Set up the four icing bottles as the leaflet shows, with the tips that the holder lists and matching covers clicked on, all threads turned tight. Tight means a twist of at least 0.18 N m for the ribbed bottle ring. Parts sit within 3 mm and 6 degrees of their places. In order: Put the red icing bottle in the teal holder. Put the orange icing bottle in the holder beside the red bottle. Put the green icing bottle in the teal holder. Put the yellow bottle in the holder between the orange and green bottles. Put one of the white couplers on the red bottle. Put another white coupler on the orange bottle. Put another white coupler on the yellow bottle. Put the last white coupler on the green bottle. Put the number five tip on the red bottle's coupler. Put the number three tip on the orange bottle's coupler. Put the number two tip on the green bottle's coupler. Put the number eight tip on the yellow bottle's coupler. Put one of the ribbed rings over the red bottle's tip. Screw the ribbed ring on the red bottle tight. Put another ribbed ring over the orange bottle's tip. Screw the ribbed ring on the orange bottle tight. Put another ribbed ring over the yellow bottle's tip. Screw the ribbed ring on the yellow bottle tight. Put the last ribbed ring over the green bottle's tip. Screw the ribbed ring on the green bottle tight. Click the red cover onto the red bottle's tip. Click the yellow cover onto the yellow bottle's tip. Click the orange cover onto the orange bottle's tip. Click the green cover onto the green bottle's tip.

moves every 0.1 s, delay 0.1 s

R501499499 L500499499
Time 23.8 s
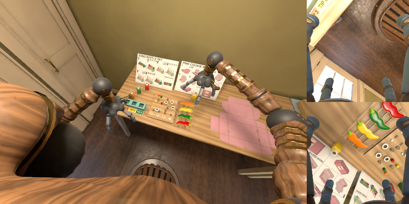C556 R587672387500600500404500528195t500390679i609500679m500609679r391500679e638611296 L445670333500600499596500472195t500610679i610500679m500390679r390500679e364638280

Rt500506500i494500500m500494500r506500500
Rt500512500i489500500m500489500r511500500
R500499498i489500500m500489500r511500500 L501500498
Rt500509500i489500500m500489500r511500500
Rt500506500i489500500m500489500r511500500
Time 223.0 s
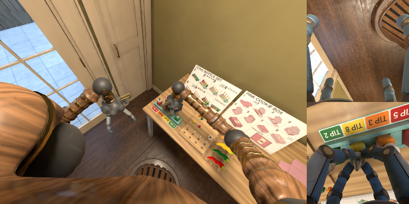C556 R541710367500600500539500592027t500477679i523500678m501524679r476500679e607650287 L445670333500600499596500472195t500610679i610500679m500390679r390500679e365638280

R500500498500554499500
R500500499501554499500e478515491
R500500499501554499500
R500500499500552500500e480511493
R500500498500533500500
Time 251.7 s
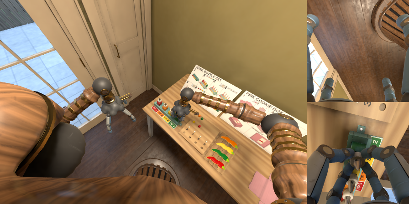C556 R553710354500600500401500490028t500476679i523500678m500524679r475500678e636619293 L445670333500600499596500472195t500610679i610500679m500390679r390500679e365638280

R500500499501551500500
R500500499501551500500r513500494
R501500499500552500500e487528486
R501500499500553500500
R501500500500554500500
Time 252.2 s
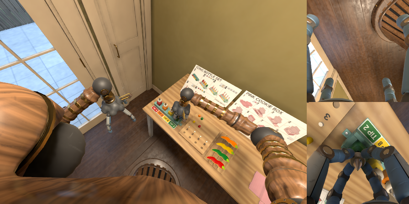C556 R553710355500600500438500578028t500476678i523500679m500524679r475501678e631635284 L445670333500600499596500472195t500610679i610500679m500390679r390500679e365638280

R501500499500554500500e479528485
R501500499500554499500
R501500499501554499500e476526485
R500500499501553499500
R501500499501553499500e473524486
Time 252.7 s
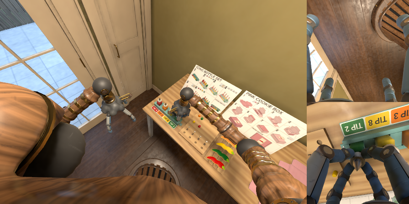C556 R553710355500600500537500593028t500476679i523500679m500524679r475501678e619651275 L445670333500600499596500472195t500610679i610500679m500390679r390500679e365638280

R501500499500554500500
R501500499500554500500e471520488
R501500498501553499500
R501500498501549499500e474515491
R500500498500530499500
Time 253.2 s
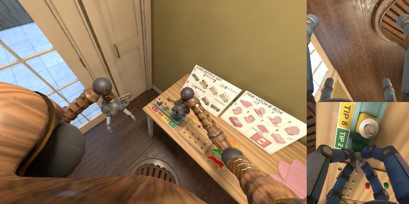C556 R554710355500600499599501515028t500476679i523500679m500524679r475501678e603664266 L445670333500600499596500472195t500610679i610500679m500390679r390500679e365638280

R501500499500510499500
hold
Ri490501495m500488495r511500495
Rt500507497i492501496m500490496r509500496
Rt500502499i497500499m500497499r503500499
Rt500499500i501500500m500500499r499500500
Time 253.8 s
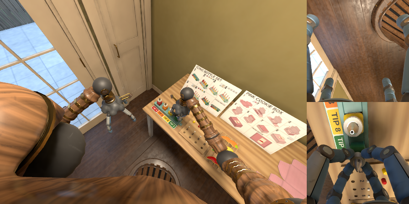C556 R554710355500600499599500488029t500475679i524500679m500525679r474501679e599666265 L445670333500600499596500472195t500610679i610500679m500390679r390500679e365638280

Rt500499500i501500500m500501500r499500500
R500500498500501500500t500498500i502500500m500502500r498500500
Rt500498500i502500500m500502500r498500500
R501499499500496500500t500497500i503500500m500503500r497500500
R501499499500476500500r498500500
R500499499500456500500i502500500m500502500e525485511
R501499499500448500500i502500500
